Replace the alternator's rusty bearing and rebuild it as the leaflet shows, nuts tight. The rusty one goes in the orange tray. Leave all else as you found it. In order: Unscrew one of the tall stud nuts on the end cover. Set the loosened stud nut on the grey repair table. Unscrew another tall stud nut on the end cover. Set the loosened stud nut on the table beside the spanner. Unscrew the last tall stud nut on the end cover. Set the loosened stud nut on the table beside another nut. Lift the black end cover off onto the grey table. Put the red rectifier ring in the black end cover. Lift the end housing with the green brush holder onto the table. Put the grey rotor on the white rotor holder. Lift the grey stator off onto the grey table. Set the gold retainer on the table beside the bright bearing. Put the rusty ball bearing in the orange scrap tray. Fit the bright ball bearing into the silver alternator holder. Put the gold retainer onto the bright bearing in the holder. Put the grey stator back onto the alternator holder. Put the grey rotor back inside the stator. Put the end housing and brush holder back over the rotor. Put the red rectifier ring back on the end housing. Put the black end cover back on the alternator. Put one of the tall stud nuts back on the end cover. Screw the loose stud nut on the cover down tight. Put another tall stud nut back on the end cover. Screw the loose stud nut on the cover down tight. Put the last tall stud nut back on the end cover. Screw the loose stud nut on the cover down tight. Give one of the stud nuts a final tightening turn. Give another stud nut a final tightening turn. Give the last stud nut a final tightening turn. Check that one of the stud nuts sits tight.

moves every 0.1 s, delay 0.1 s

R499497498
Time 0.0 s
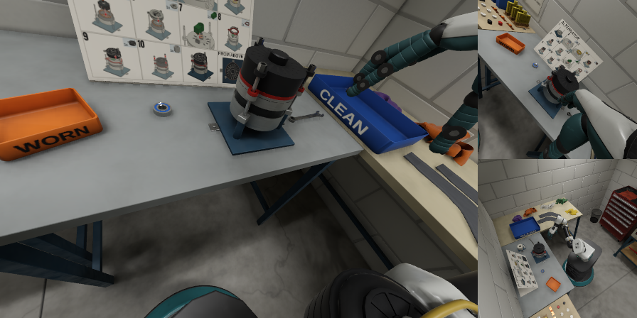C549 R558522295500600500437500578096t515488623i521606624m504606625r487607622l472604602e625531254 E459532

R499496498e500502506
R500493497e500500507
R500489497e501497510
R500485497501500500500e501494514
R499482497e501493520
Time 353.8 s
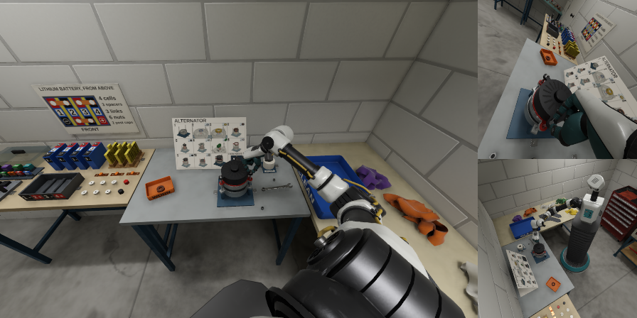C543 R512641384501600499413502550001t515535624i516558625m507543571r490540562l479539556e578604309 E463541

R499497499501549500500m500500497l500500498
R499497499501551500500m500500497r500500497l500500498
R499498499501554500500
R499498499501557500500t503513496m500500497r500501497l500501498
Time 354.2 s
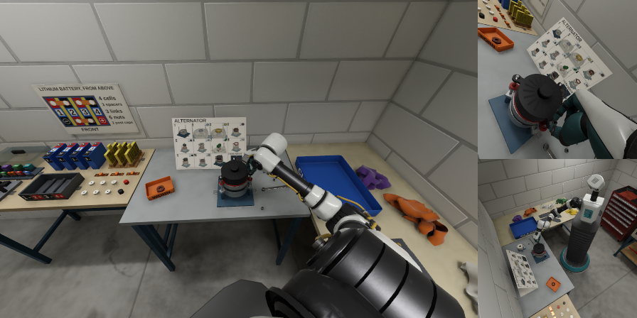C543 R512641384500600499466501594001t515535624i516558625m507544567r491540559l479539553e568618302 E463541

R499497499501559499500
R499497499500558499500t503512496i502488496m500500498
R499497499500527499500t501506498i501495498m499500500r500500501
R499497499501483499500t499500500i500501500m500500501r500499501l500499501
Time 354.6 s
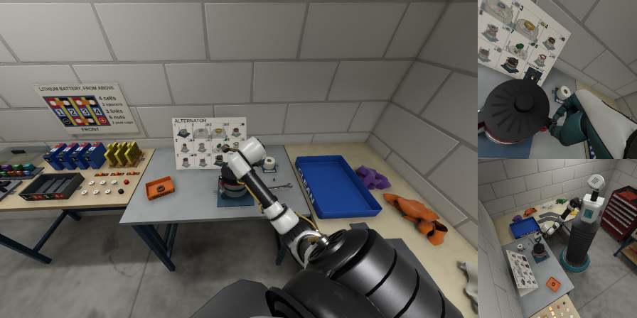C543 R513641384499600499532501595001t514535624i516558625m507544565r491541557l479540552e542629300 E463541

R500497500501452499500t501497500i500502500
R500498499500443500500i499503500
R499498498500443500500t500499500m500500501
R498498498500445501500
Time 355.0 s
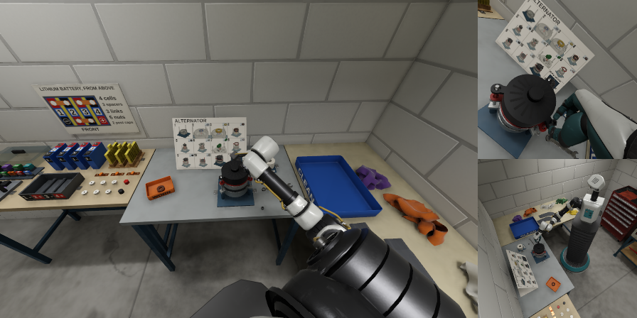C543 R513641385501600500463501593006t515531624i516561625m507544566r491540558l478539553e569618303 E463541

R497497499500448501500
R497497500500452501500
R498497500500454501500
R499498500499454501500i500501500m500500502r500500503l500500502
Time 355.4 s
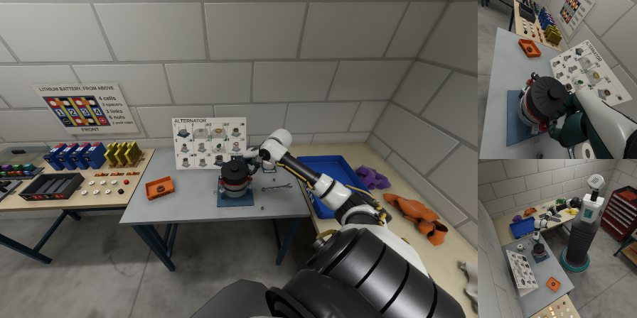C543 R512641384501600500412501548006t515531624i515561625m507544567r491540558l478539553e578604309 E463541

R499498500499454501500
R498498499500454501500t500506500i500496500m499500507r499501507l500500506
R498498498500459501500i500496500
R498498498500470500500i500496500
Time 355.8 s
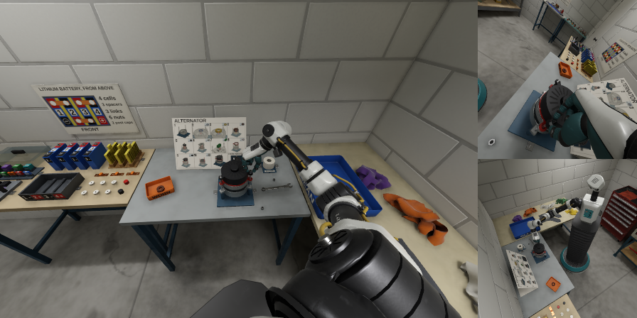C543 R512641384500600499401500488003t515533625i516560626m506543573r490540565l478539558e564606318 E463541

R499498499500494500500t500504499i500497499
R500498499501518499500t501510496i501493497m500500498r500500498l501500499
R501499499501536499500t501516494i502489495m500500497r500500497l501500497
R501499498501544499500i502489496
